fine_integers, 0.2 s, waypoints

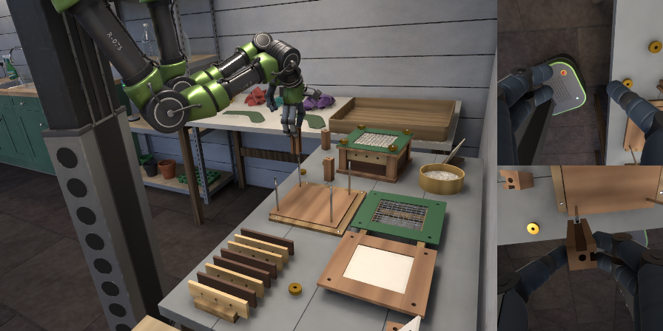R 476 144 203, -2 -4 -100, -33 -94 5, 19, tips 0 -17 144, 12 19 146, -12 19 146. L 404 401 204, 0 0 -100, 88 -47 0, 53, tips 0 36 145, 12 -35 147, -12 -35 147. Base. Camera 586 -904 565, -23 89 -40, 97 20 -10
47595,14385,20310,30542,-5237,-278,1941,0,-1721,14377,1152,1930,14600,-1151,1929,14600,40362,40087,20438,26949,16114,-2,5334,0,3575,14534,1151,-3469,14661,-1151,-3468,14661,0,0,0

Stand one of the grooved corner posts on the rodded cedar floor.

48109,14193,19932,30509,-5232,-460,481,0,824,13148,1151,-624,13502,-1151,-626,13502,40356,40070,20447,26955,16117,5,5362,0,3577,14545,1152,-3533,14681,-1151,-3533,14680,0,0,0
